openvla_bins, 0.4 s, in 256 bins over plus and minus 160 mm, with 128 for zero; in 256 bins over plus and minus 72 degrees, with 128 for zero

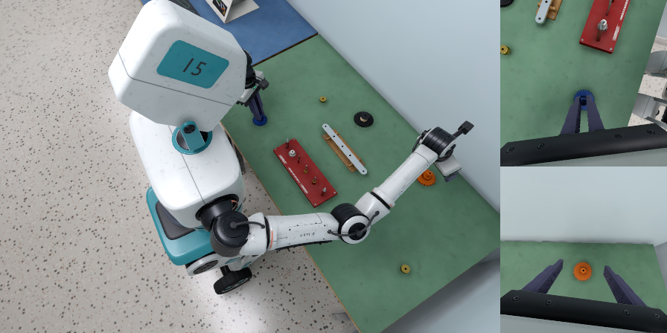R 599 -8 1019, 49 21 85, 38 82 -42, 100. L 35 -198 1225, 26 53 81, -53 78 -34, 14. Base. Camera 1056, -7 -43 -90

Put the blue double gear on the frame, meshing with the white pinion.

128 128 128 128 128 128 199 131 115 79 128 128 128 1 128 128 128
